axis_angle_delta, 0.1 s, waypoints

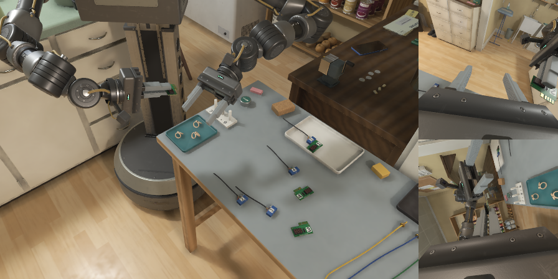R 479 192 1023, -48 84 -25, 12 -22 -97, 6. L 541 286 1000, 76 -52 -37, -55 -83 4, 70. Camera 1165 385 1572, -68 -8 -73, -10 99 -1

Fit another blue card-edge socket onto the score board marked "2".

right position: 0.0 0.0 0.0; rotation: 0.90 -0.17 0.40 0.1; gripper: 0.0
left position: 6.6 3.2 -1.6; rotation: 0.02 0.17 0.99 18.9
